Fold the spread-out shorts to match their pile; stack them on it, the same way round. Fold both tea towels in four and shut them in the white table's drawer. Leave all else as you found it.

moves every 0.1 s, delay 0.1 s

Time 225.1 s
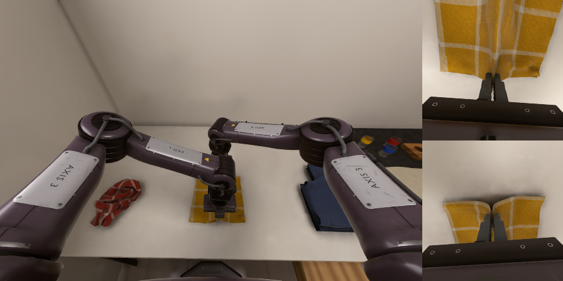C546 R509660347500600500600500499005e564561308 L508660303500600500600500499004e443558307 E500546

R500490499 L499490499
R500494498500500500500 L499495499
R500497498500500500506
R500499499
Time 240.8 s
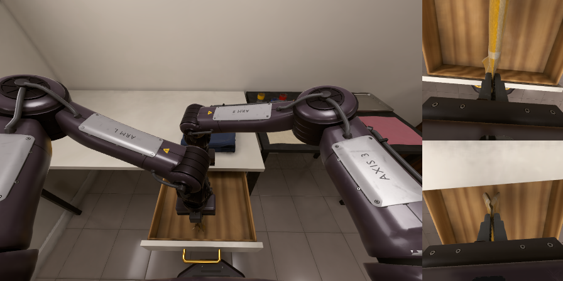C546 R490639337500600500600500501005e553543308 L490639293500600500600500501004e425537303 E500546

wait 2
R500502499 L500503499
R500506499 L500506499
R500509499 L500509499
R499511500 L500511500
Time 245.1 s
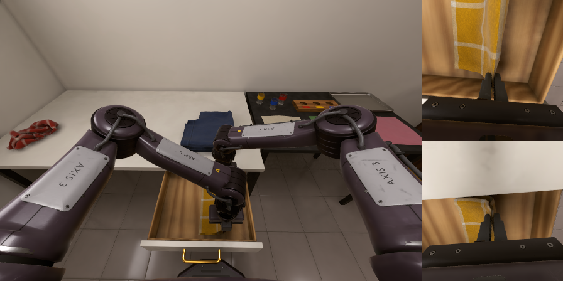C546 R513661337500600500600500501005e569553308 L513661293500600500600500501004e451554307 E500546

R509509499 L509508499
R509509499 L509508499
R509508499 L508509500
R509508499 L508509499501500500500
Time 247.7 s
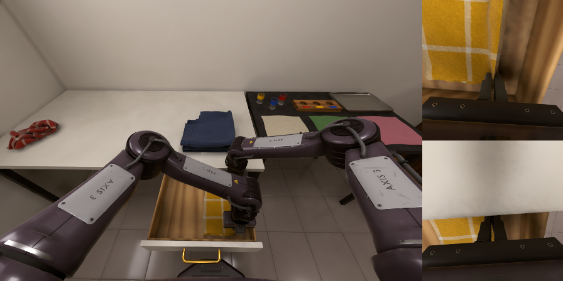C546 R525675337500600500600500501005e576560306 L526675294500600500600500501004e463569304 E500546

L499499499
hold
R500499499
hold
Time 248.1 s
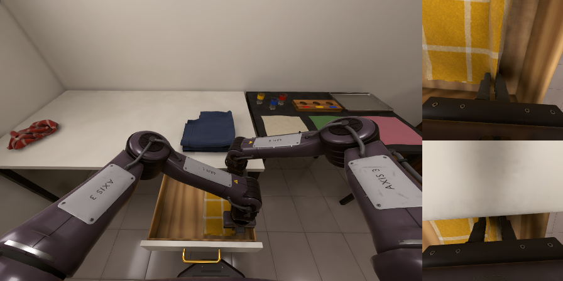C546 R525675337500600500600500501026e575559306 L525675294500600500600500501015e463569304 E500546

hold
hold
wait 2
R503499499 L504500499
R508499499 L508500499
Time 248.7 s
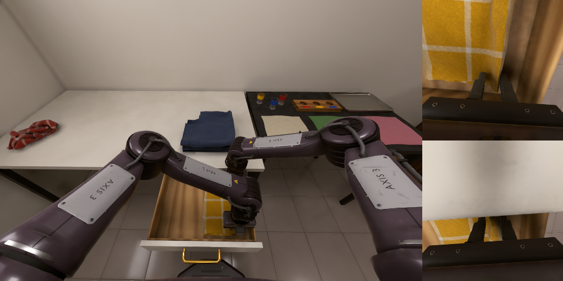C546 R525675337499600500600501501026e575559306 L526675294500600500600500501026e463569304 E500546

R512500499 L511499499e507508496
R513499499 L512498499e505512495
R508492499 L508492499
R503484499 L503485499
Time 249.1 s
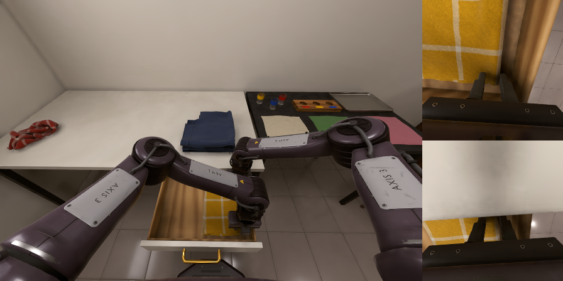C546 R530675337499600500600501501026e579559305 L530675294500600500600500501026e465572302 E500546

R499481499 L499482499
R497482499 L498482499
R497482499 L497483499e497487504
R497482499 L496483499e497486504
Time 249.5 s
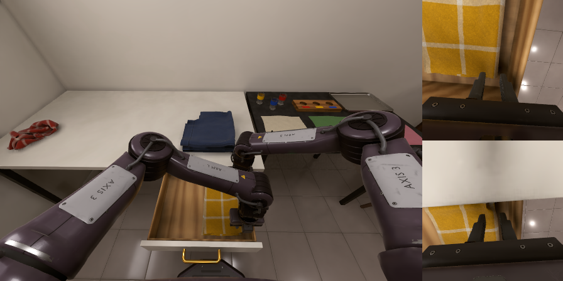C546 R530667337499600500600501501026e581555305 L531667294500600500600500501026e465569303 E500546

R496483500 L495483499e494487504
R494483499 L495483499e494491503
R494483499 L494484500
R494484499 L494484500
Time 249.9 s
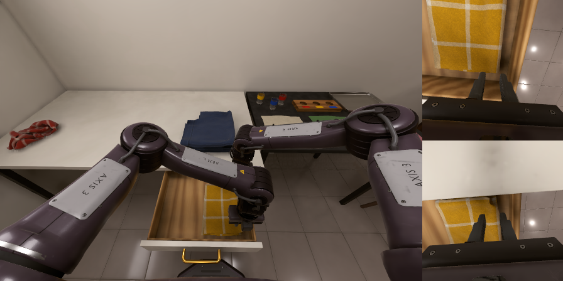C546 R528660337499600500600501501026e582550305 L529660294500600501600500501026e463563305 E500546

R493485499 L493485498
R492485499 L492485499e493486503
R491485499 L491485499e493484503
R490485499 L490485499e493483503
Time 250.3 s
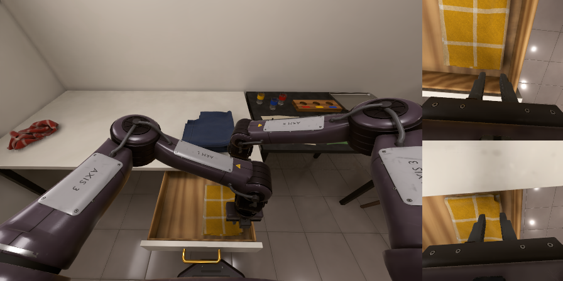C546 R526653337499600500600501501026e581547305 L526653294500600501600500501026e459559306 E500546

R489486499e492495502 L489486499e493480503
R488486499e489492503 L488486499e490483502
R487486500 L487487499e487487502
R487488499 L487488499e489485501
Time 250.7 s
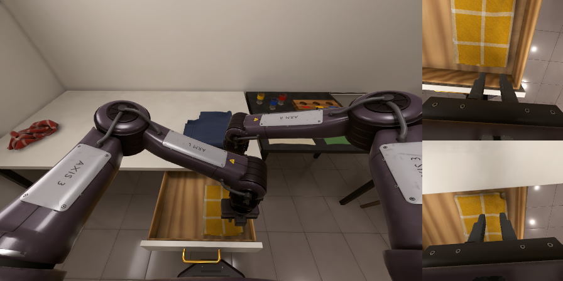C546 R521647337500600500600500501026e579544305 L521648294500600501600500501026e456551307 E500546

R489489499 L489489500e492484500
R492492499 L492493499e493487500
L496497498
R499498499
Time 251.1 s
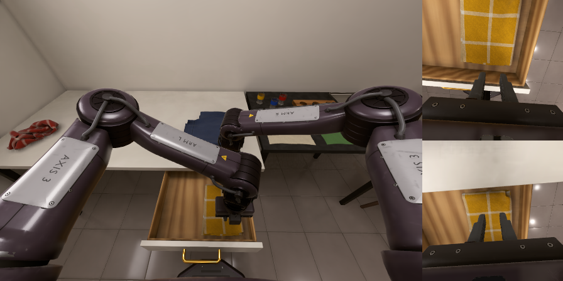C546 R517643337500600500600500501026e576542306 L518644294500600500600500501026e452544307 E500546

R499499499
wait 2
L499499499
R500498499 L499498499
R500494499e498496501 L499494499e499495500
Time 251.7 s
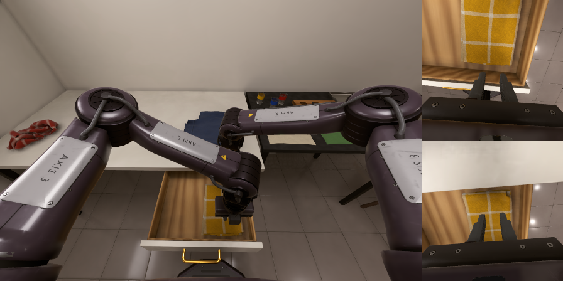C546 R517643337500600500600500501026e576542306 L517643294500600500600500501026e452544307 E500546

R499489499e497490501 L500489499e499489500
R499484499e497486501 L500484499e499485500
R500479498e498483501 L499479499e498482500
R500474499e499479500 L499474499e498478500
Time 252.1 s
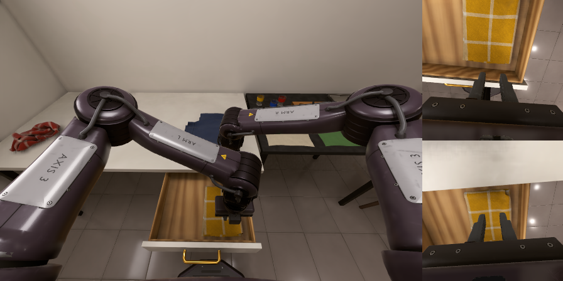C546 R517643337500600500600500501026e576542306 L517643294500600500600500501026e452545307 E500546

R499477499e498480501 L499477499e499479500
R499479499e497481501 L499479499e499480500
R499479499e498481501 L500480499e499480500
R500480499e498482501 L500481499e500481500
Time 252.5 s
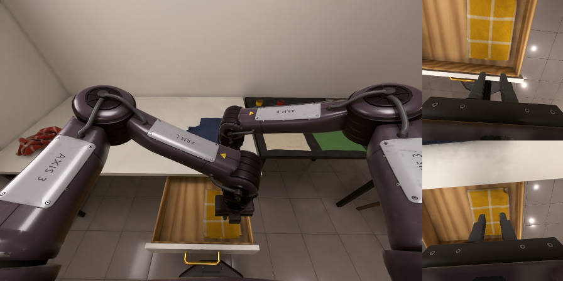C546 R517642337500600500600500501026e576541305 L517642294500600500600500501026e452543307 E500546

R500480499e498482501 L499480499e499481500
R500479499e498481501 L499479499e499481500
R499478499e497480501 L500478499e499479500
R499480498e497481501 L500480499e499480500
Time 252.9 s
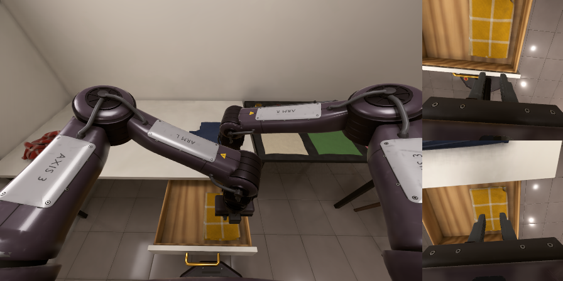C546 R517642337500600500600500501026e576542305 L517642293500600500600500501026e452544307 E500546

R499482498e497483501 L499482499e499482500
R500482499e498484501 L499482499e499483500
R500480499e498483501 L499481499e499482500
R499480499e498482501 L499480499e499481500
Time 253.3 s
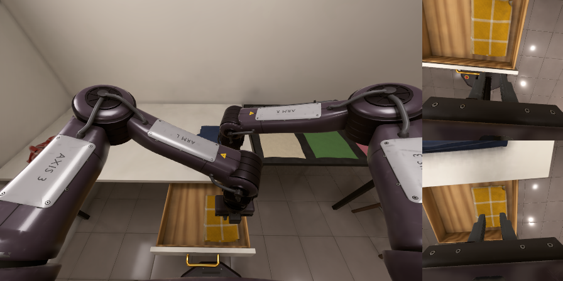C546 R517642337500600500600500501026e576542305 L517642293500600500600500501026e452544307 E500546

R499480499e497482501 L499480499e499481500
R499481498e497483501 L500482499e499482500
R499482498e498485501 L500483499e499484500
R500483499e498485501 L499483499e499484500
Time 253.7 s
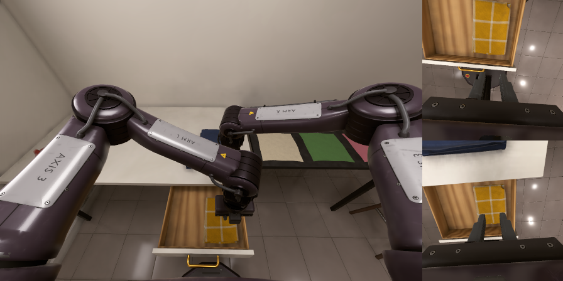C546 R517641337500600500600500501026e576541305 L517642293500600500600500501026e452544307 E500546

R500483499e497484501 L499482499e499483500
R500483499e497484501 L499483499e499484500
R499485499e497486501 L499485499e499485501
R499490499e496489502 L499490499e500488501
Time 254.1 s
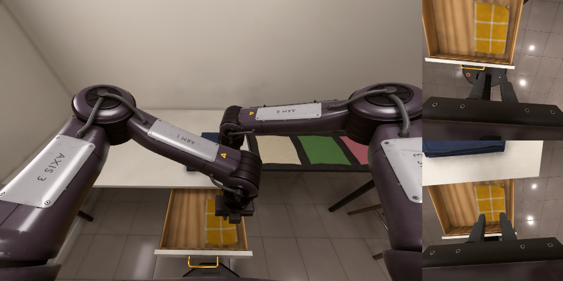C546 R517641337500600500600500501026e576540305 L517642293500600500600500501026e452543307 E500546

Re496496502
L500499498
R500498499
R500497499
